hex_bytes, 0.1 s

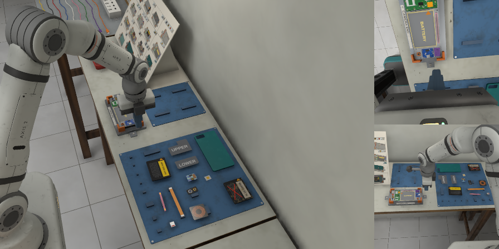R -145 910 903, 0 100 0, 93 1 37, 0. Camera 965, 1 71 70, 100 -2 0

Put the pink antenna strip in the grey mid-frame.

6DB7F67FB80180280ADF6
